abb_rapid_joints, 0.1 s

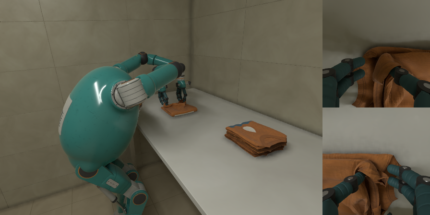R joints 132 4 -87 70 95 -86 3, 424 196 48, 16 -10 -98, 1 99 -10, 37, tips 0 -28 145, 12 27 147, -12 27 146. L joints 125 66 -101 91 -70 70 -45, 567 195 49, 0 -10 -100, -1 -100 10, 38, tips 0 28 146, 12 -27 146, -12 -27 146. Torso joints 374. Base. Camera -102 -993 490, 36 87 -34, 91 -40 -5
T_ROB_R: MoveAbsJ [131.8,4.3,-86.7,70.2,94.7,-85.7,3.4], vmax, fine, tool0;
T_ROB_R: g_MoveTo 37.4;
T_ROB_R: Set_thumb [0.0,-27.9,145.2];
T_ROB_R: Set_index [11.5,26.6,146.8];
T_ROB_R: Set_middle [-11.5,26.6,146.4];
T_ROB_L: MoveAbsJ [124.5,65.9,-100.6,90.6,-70.1,70.2,-44.5], vmax, fine, tool0;
T_ROB_L: g_MoveTo 37.6;
T_ROB_L: Set_thumb [0.0,27.9,145.6];
T_ROB_L: Set_index [11.5,-26.7,146.5];
T_ROB_L: Set_middle [-11.5,-26.9,146.3];
Set_torso [374.1];
Set_base [0.0,0.0,0.0];

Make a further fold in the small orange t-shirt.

T_ROB_R: MoveAbsJ [131.8,4.4,-86.9,70.2,94.8,-84.8,3.5], vmax, fine, tool0;
T_ROB_R: g_MoveTo 37.5;
T_ROB_R: Set_thumb [0.0,-28.0,145.1];
T_ROB_R: Set_index [11.5,26.9,146.8];
T_ROB_R: Set_middle [-11.5,26.3,146.3];
T_ROB_L: MoveAbsJ [124.6,65.5,-101.0,90.2,-70.4,71.0,-44.5], vmax, fine, tool0;
T_ROB_L: g_MoveTo 36.9;
T_ROB_L: Set_thumb [0.0,27.6,145.6];
T_ROB_L: Set_index [11.5,-26.3,146.4];
T_ROB_L: Set_middle [-11.5,-26.5,146.3];
Set_base [-0.1,0.0,0.0];
